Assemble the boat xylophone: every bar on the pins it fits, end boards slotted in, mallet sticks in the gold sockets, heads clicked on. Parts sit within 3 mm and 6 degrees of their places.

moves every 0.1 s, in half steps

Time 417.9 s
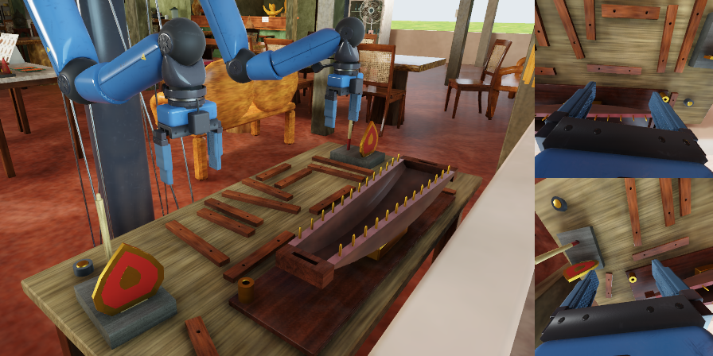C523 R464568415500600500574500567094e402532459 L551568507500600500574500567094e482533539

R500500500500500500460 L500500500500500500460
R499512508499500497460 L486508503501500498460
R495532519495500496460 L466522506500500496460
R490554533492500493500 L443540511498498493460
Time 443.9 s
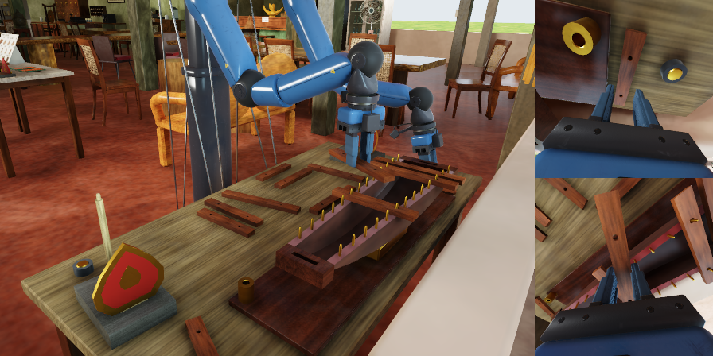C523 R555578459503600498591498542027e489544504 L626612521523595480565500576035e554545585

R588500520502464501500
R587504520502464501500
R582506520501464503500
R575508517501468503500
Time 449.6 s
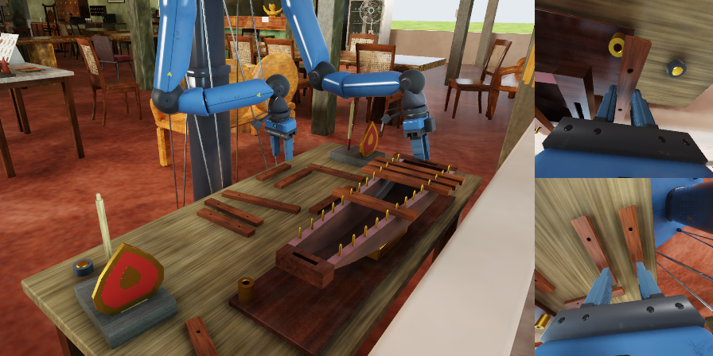C523 R512607546510599513427499569044e427555530 L617599517523595481565500576027e548547586

R466526522496488499500 L500500500
R481520512498494499500
R494516504
R499510502
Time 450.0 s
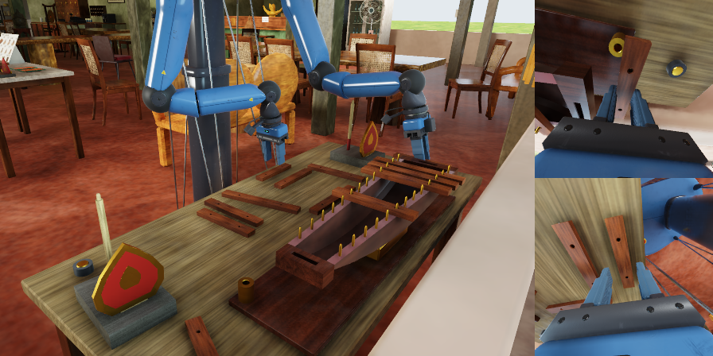C523 R507612549510599511423500564044e423553528 L617599517523595481565500576027e548548586

hold
hold
R498520499
R498540499
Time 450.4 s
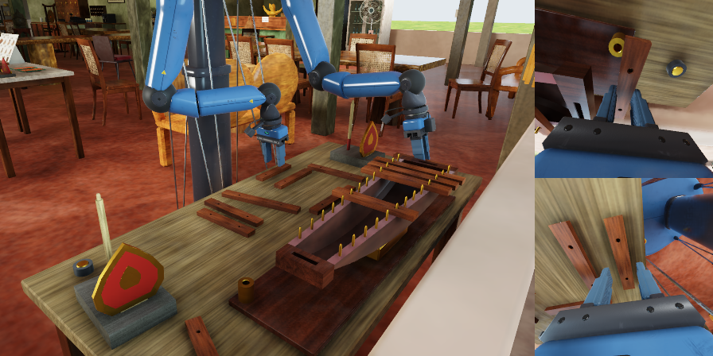C523 R507615549510599512423500564044e423553528 L617599517523595481565500576027e548548586

R498542499
R500530500
R500516500
hold
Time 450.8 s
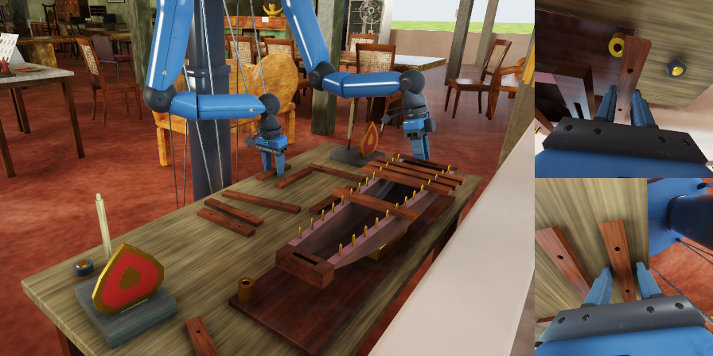C523 R507621549510599512423500564044e423553528 L617599517523595481565500576027e548548586

hold
R500500500500500500460
R500500500500500500460
R500500500500500500460
hold
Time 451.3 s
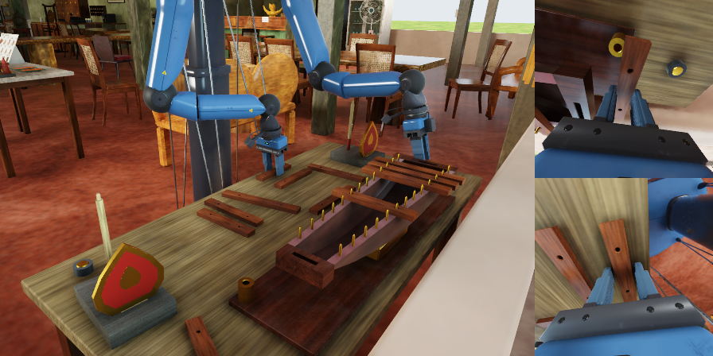C523 R507622549510599512423500564032e423553528 L617599517523595481565500576027e548548586

R500500500500500500461
hold
hold
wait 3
R499484502 L499474491500498500500
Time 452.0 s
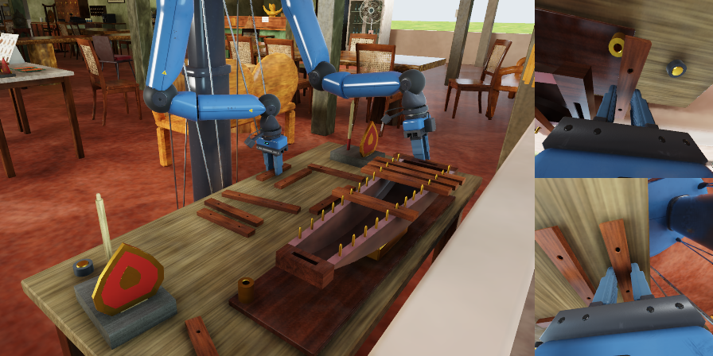C523 R507621549510599512423500564027e423553528 L617599517522596481565500576027e548548586

R498466499 L497448480503496499500
R497452484500510500500 L488434459500498500500
R494442470500520500500 L476432438
R493438461500526500500 L465442423499500497500
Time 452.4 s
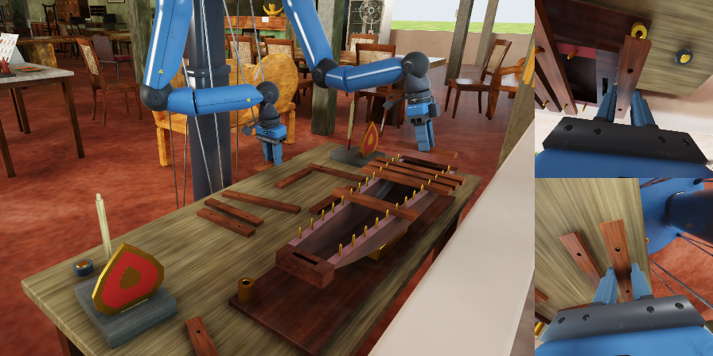C523 R506610545511599511430500572027e421553529 L613584506523595481564500577027e550544579

R494442459500528500500 L455458415
R494450464500526500500 L451472413500502500500
R496460471497520501500 L451478415500504504500
R499472480497514501500 L455484426
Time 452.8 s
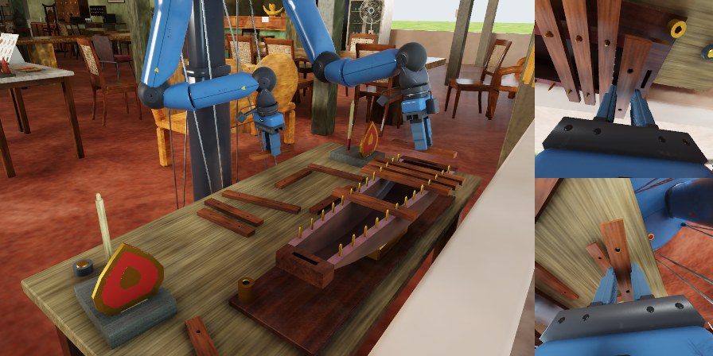C523 R505600538512599508444500583027e418552533 L602579487522596481565500576027e549538567

R501482485500510500500 L463488439
R501490492 L474490456
L483492470
L492496486
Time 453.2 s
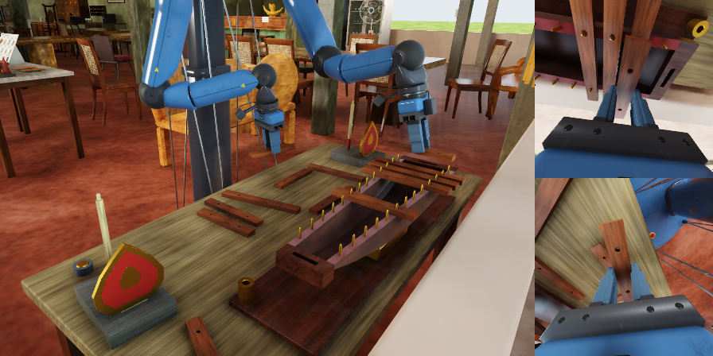C523 R505598536513599508447500585027e419552534 L597577478522596481565500576027e548533560

L497498497
hold
hold
B500498500
B500492500
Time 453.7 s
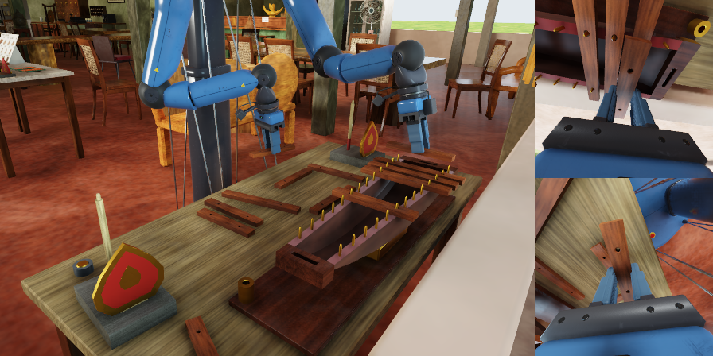C523 R505598536513599508447500584027e418552533 L597577478522596480565501576027e548532559

B500483500
L497500497501500498500 B500474501
B500466501
B500459500
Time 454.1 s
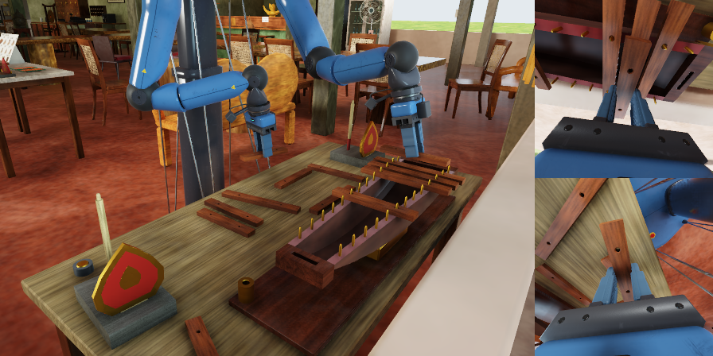C523 R497598526513599508446500584027e412552525 L589577468522595481565500576027e541533552

B499454500
L498498499 B499450501
B500446501
B500445501
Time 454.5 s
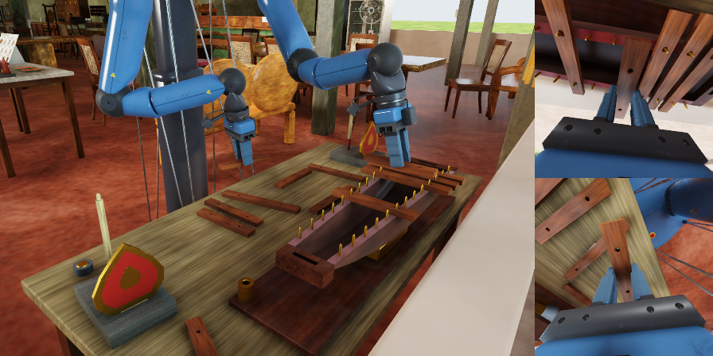C523 R484598511513599508446500584027e398552508 L576577454523595481565500576027e527533535

B499445501
R498500499 B499446501
B500448500
B500453500
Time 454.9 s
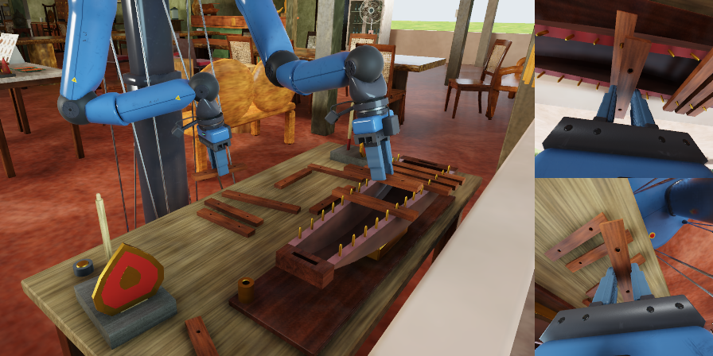C523 R467598491513599508446500584027e382552490 L559577433523595481565500576027e511533517

B500459501
B499465501
B499473500
B500482500
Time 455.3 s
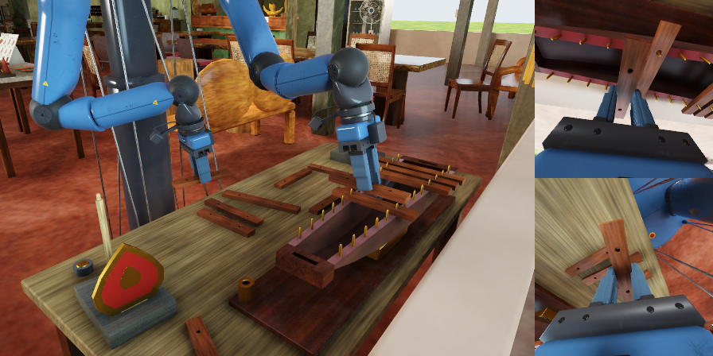C523 R457598480513599508446500584027e372552478 L550577422523595481565500576027e501533505

B500491500
hold
hold
hold
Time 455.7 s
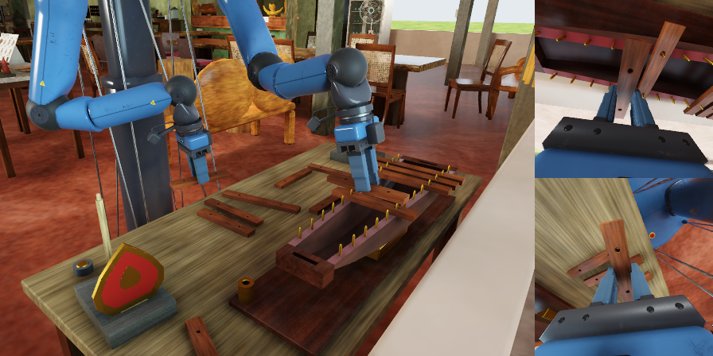C523 R457598479513599508446500584027e370552476 L550577422523595481565500576027e500533503

hold
hold
hold
hold
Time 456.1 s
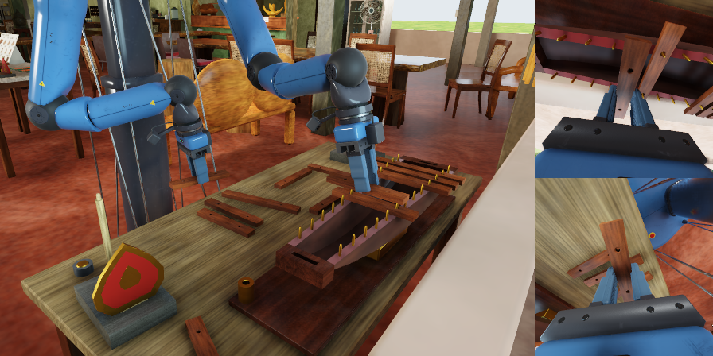C523 R457598479513599508446500584027e370552476 L549577422523595481565500576027e500533503

hold
hold
L481494482
L461492462
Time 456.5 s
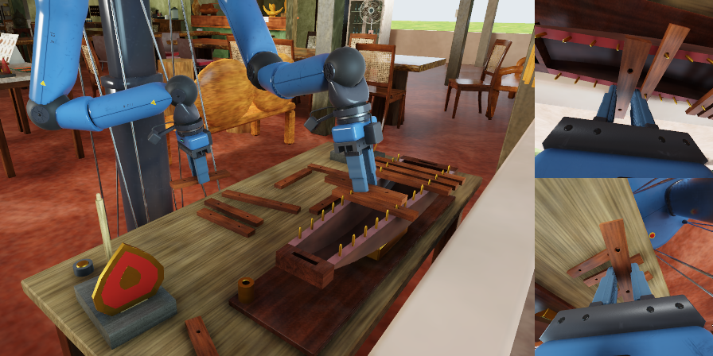C523 R457598479513599508446500584027e370552476 L547576419523595481565500576027e499532502

L449500449
L448512446500502500500
L460524459
L476528474
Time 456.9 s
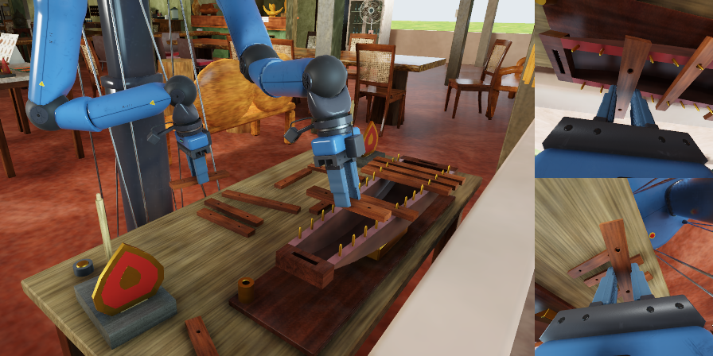C523 R457598479513599508446500584027e370552476 L538579410523596481565499576027e495527495

L489524489
L498516499
L499510502
hold
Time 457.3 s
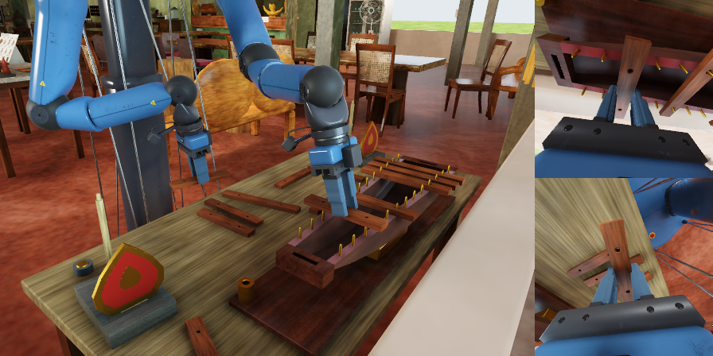C523 R457598479513599508446500584027e370552476 L537584408523596481565500576027e495526494

hold
hold
L502502501
L504506501
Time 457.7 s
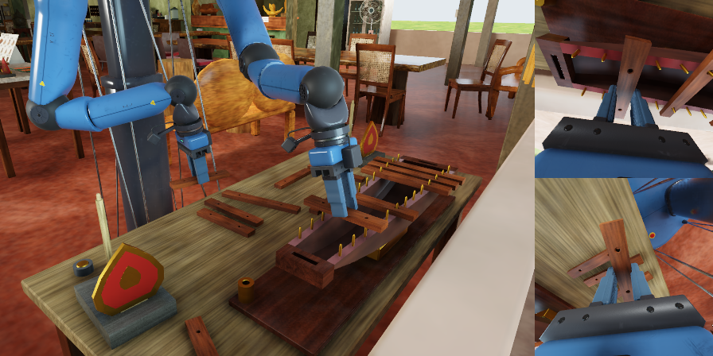C523 R457598479513599508446500584027e370552476 L537584408523595481565500576027e495526494

L504514501
L501520503
L500522500
L500522500
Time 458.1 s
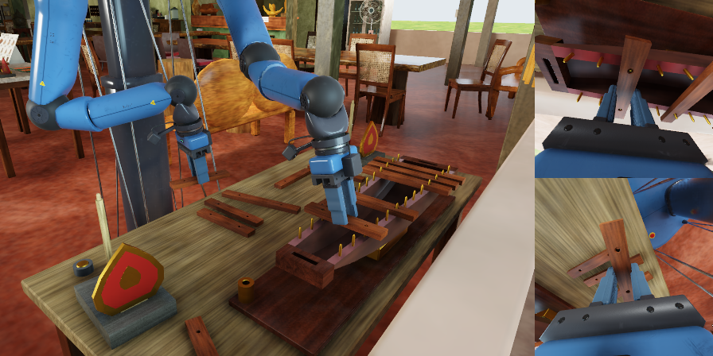C523 R457598479513599508446500584027e370552476 L537588409523596481565500576027e495526494

L500520500
L499516502500500500510
L500508500500500500504
hold
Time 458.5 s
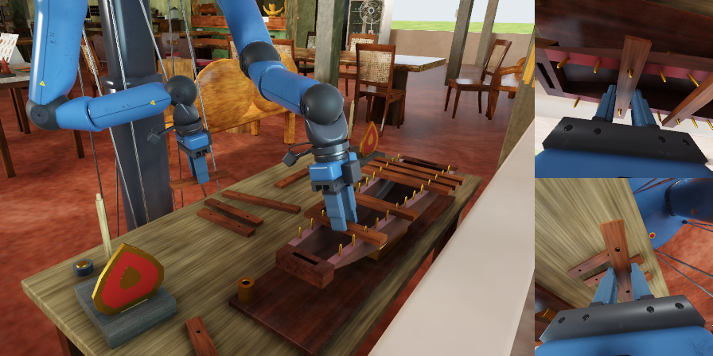C523 R457598479513599508446500584027e370552476 L537591409522596481565500576036e495525494

hold
hold
L500498500
hold
hold
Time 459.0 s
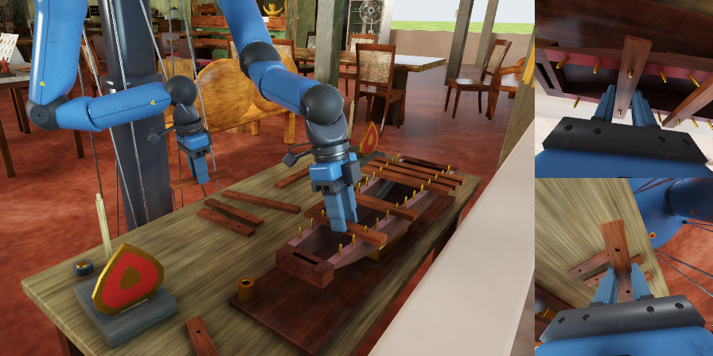C523 R457598479513599508446500584027e370552476 L537591409523596481565500576031e495525494

hold
R510490478500508500500 L500476500
R524482453502518501500 L498454506500498500513
R534478432502526501500 L489452530504496501500
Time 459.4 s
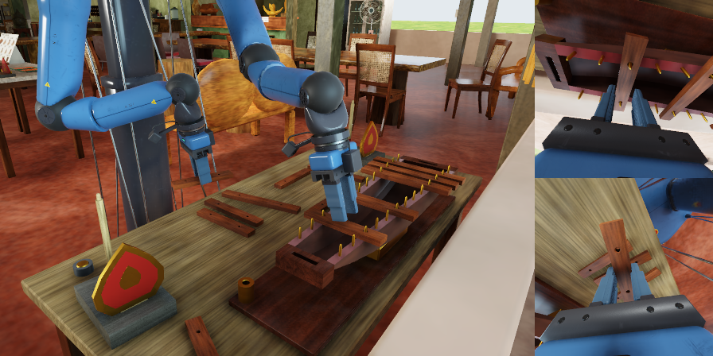C523 R459596474513599508452499588027e374553479 L537586409523595481565500576031e495527495

R540478415500530500500 L479462561507496503500
R543480407498534499500 L467472582509496505500
R544480405498534499500 L459486592510496508500
R546478406499534497500 L453508591510498508500
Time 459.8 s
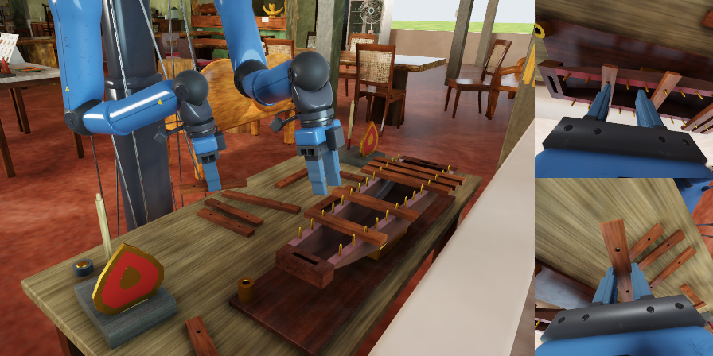C523 R470591452516599505477499597027e389557481 L529580427519597487563498578044e491538506

R549474409499536497500 L451528586507500509500
R554468418500536500500 L449546579505500508500
R564464426499534502500 L450556577505498508500
R573464431499532502500 L453558579505496510500
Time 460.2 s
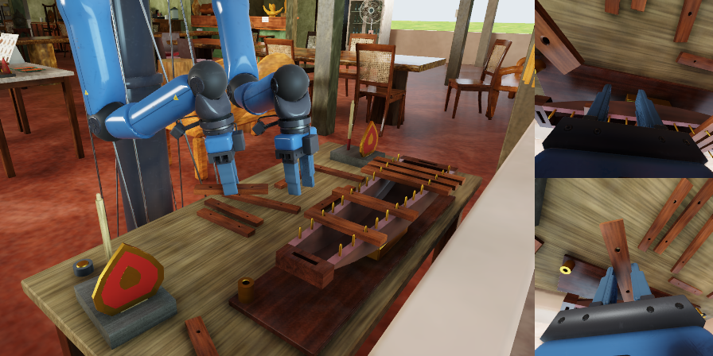C523 R483584434517599501504499600027e407557472 L518590445513599491562499578044e484548521

R577468437500534500500 L456554577503496510500
R582474441500534500500 L457550580504494508500
R584480442500534500500 L456546584504492506500
R584486442500534500500 L457542586504490506500
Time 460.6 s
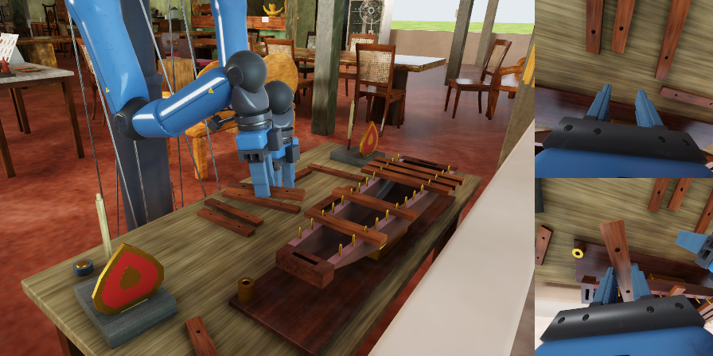C523 R501579421515599497530498595027e426553461 L508601463508599494558500581044e478555539

R584492442499534502500 L459538587504488508500
R586496442497534501500 L460534590504488508500
R585502444498534499500 L462532590506488507500
R577506450498530499500 L467526584506488507500
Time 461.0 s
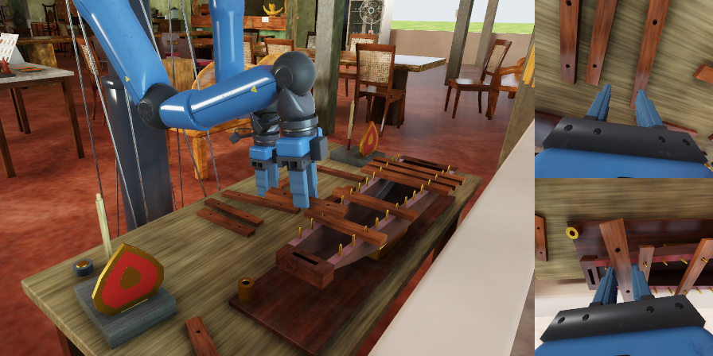C523 R520579408513599493553499585027e444544451 L500608483503600498550500586044e471558557

R566510454498526499500 L471520572504490506500
R549512465498520499500 L478518554503492503500
R533514476498514499500 L484516537503494503500
R515516489498508499500 L491514518
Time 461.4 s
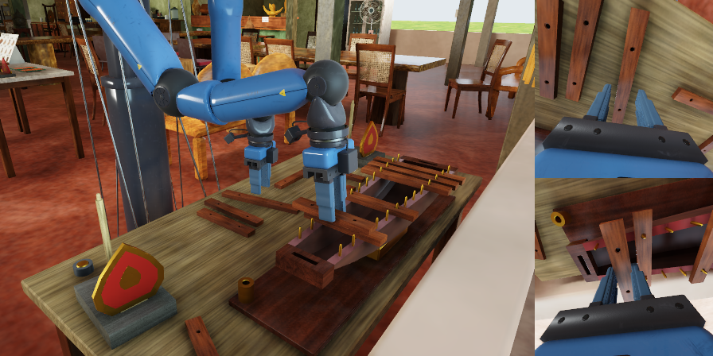C523 R530582401511599491565500576027e454535446 L495612493500600500545500589044e467557568

R503514497 L498514506
R500508500
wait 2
L500500500
hold
R498500499
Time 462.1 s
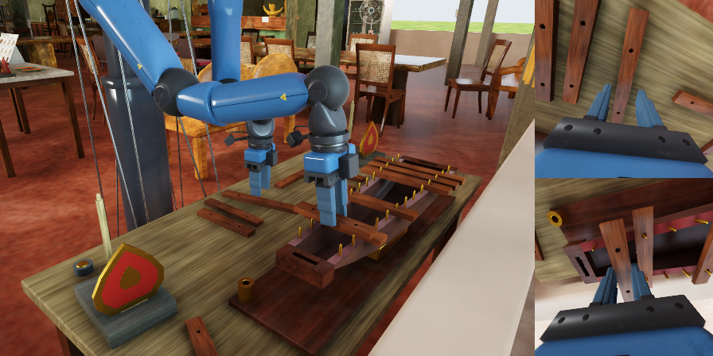C523 R530584401511599490565500576027e454535446 L495614494500600500545500589044e467557568

hold
hold
hold
R500510500 L500520500
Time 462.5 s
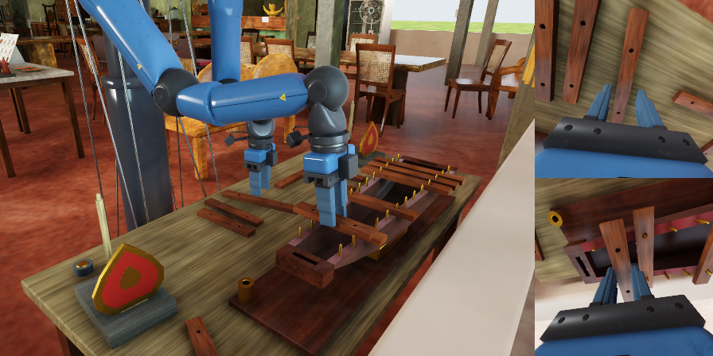C523 R530584401511599490565500576027e454535446 L495614494500600500545500589044e467557568

R499522502 L497538501
R499526502 L497538501
R500526500 L500528500500500500460
R498524499 L500516500500500500460
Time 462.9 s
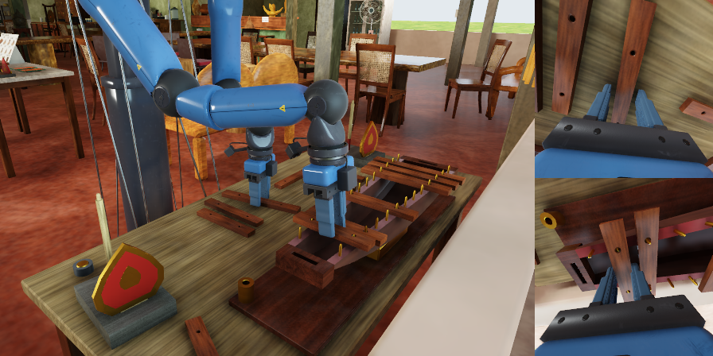C523 R530590401511599490565500576027e454536446 L495622494500600500545500589044e467557568

R500518500500500500510 L500506500500500500460
R499510502500500500504
L500498500500500500464
R500500500
hold
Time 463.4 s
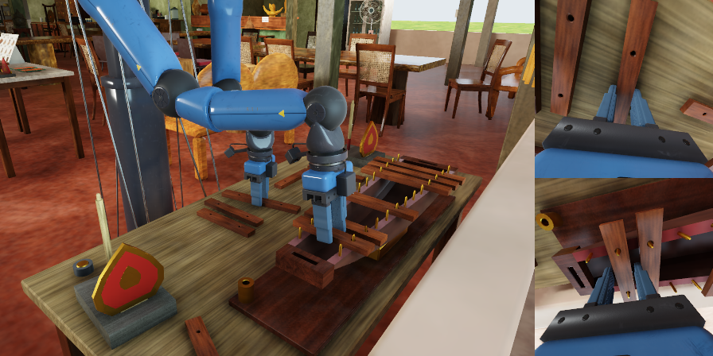C523 R530592401511599490565500576037e453536446 L495622494500600500545500589027e467557568

hold
hold
hold
hold
hold
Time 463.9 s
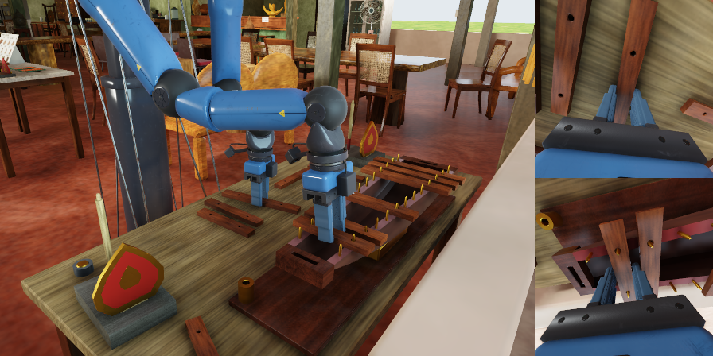C523 R530592401511599490565500576031e453536446 L495622494500600500545500589027e467557568

R500476500 L500484500
R496452499500500500513 L503466499
R483444487500504500500 L518446498499502497500
R466452472500510500500 L539430498500504496500
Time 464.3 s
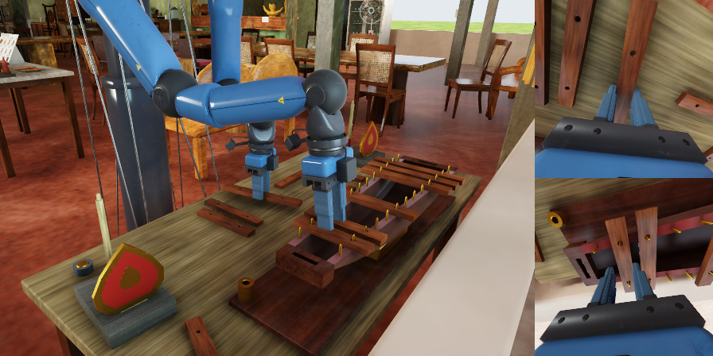C523 R528584400511599490566500575031e453536446 L497615493501600499546500589027e467557568

R443468453500516500500 L564426494500506494500
R427490438499520502500 L583432490501508492500
R422510434502518501500 L591438491501510492500
R423526437504512500500 L595440493499512491500
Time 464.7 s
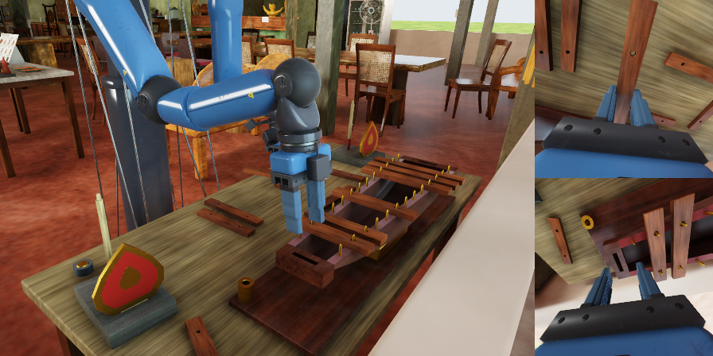C523 R514581388510599489575500566044e446539442 L514600492505600499551498586027e470558560

R426540442504510501500 L596444493498510493500
R428550447502512501500 L598446494498510495500
R429558450500512500500 L600450495497510497500
R428560452500512500500 L602454496497508497500
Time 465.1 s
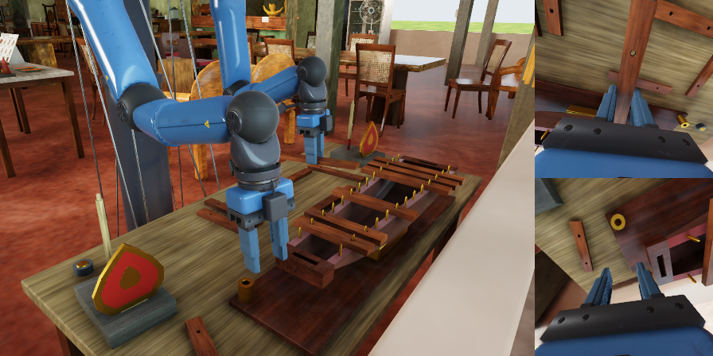C523 R497591375509599490580498559044e437542438 L535588491508600496558499581027e480557549

R430560452498514499500 L604460496499508497500
R432558453498516499500 L604466496500506500500
R436556459497516501500 L603474498501506503500
R445550464496514500500 L605480499501506503500
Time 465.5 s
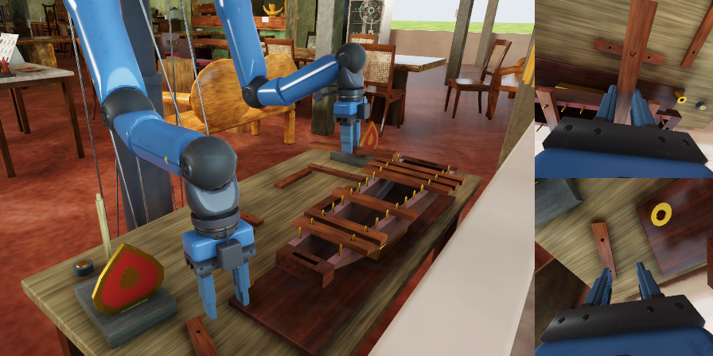C523 R482605365508599489587498550044e431544436 L558581490507600495562499578027e496552539

R459540474497512501500 L608486498501504503500
R471528481497508501500 L608490498502502505500
R486520491497504501500 L608498498502502505500
R494516498 L608502498503502503500
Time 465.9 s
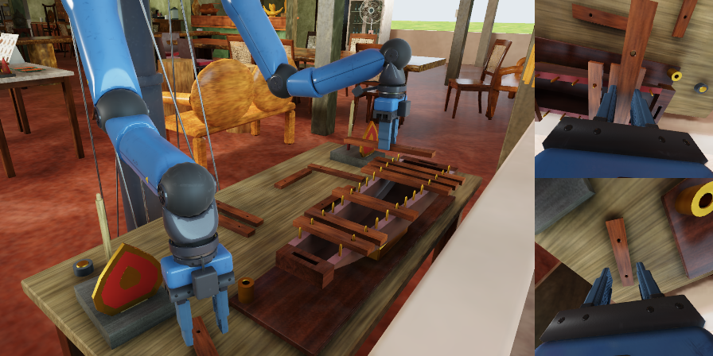C523 R476612361507599487590500544044e428544435 L582579489503600497564501577027e515541532

R500508500 L599506497504502501500
L589510497504500501500
L567512497504500501500
L548512499502500501500
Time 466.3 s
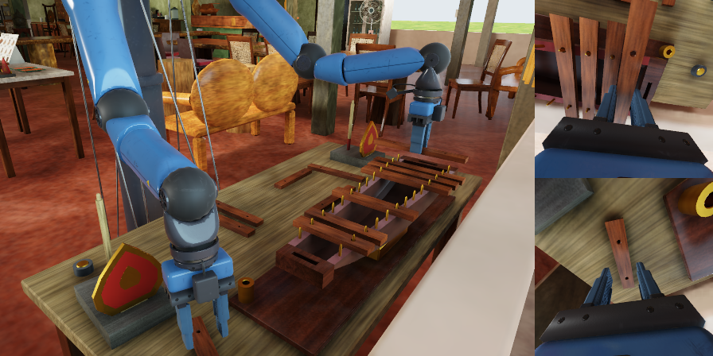C523 R476613361506599487590500544044e428544435 L601581489500600500565500576027e531527527

L522514498
L504514500
L498510499
hold
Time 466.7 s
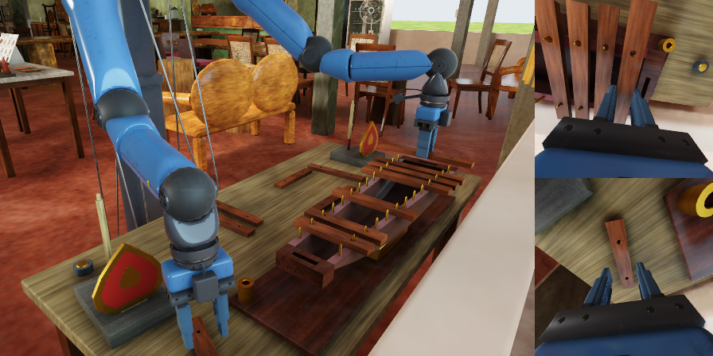C523 R476613361507599487590500544044e428544435 L604584489500600500565500576027e533524526

hold
hold
R500520500 L499510502
R500538500 L499522502
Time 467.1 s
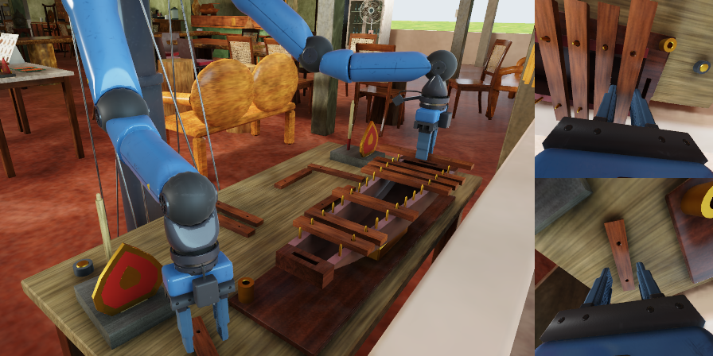C523 R476616361506599487590500544044e429543435 L604586489500600500565500576027e533524526

R500538500 L499526502
R500528500500500500460 L500526500
R500516500500500500460 L500524500
R500504500500500500460 L500518500500500500510
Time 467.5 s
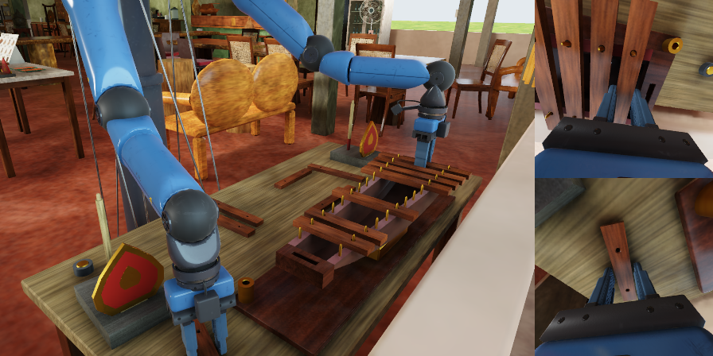C523 R476622361506599487590500544029e430542433 L604592489500600500565500576027e534523526

R499500502500500500464 L500508500500500500504
hold
hold
hold
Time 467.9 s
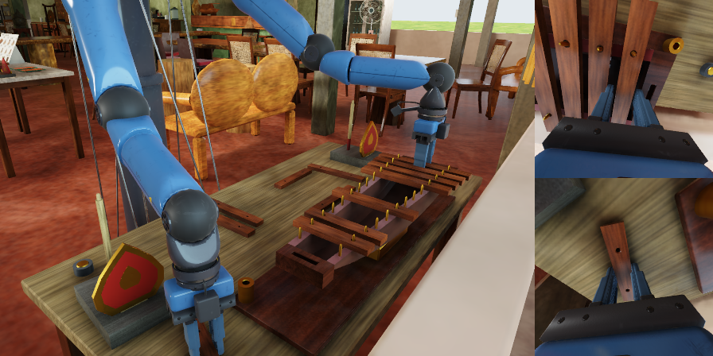C523 R476622361506599487590500544027e430542433 L604593489500600500565500576031e534522526

hold
hold
R498498499
hold
hold
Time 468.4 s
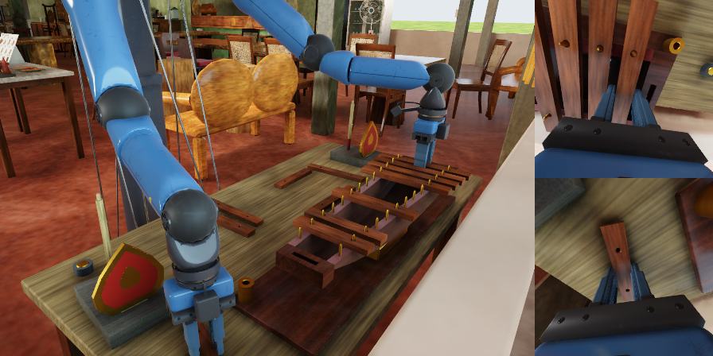C523 R476622361506599487590500544027e430542433 L604593489500600500565500576031e534523526

hold
R500484500 L499476502
R502466501 L497454503500500500513
R513452505499496497500 L483454517498504495500
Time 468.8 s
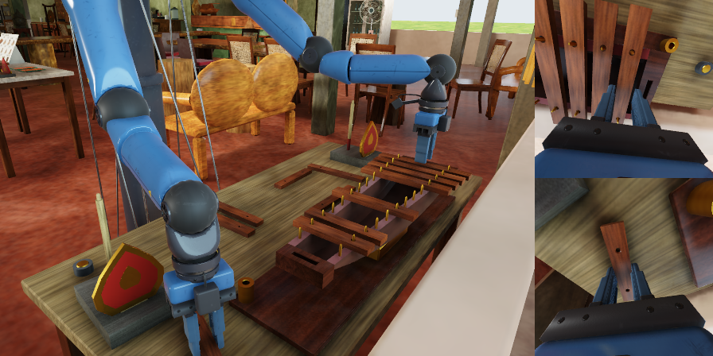C523 R476617361507599487590500544027e429543434 L604586489501600500565500576032e533524526

R526446510499494497500 L466462534497506490500
R537438514499492497500 L452468548495506490500
R548430516499490497500 L441472555494506487500
R553428518499486497500 L432480556494506487500
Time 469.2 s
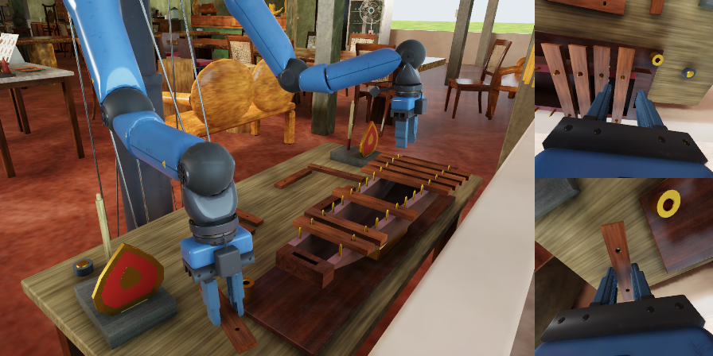C523 R485603364510599486586499551027e431543436 L593579500510599495568496573044e519540535

R558426522499484497500 L425490557492506488500
R558426528500484496500 L424506559487504489500
R558426533501482496500 L426524562486500493500
R562432540503480499500 L431540564487498495500
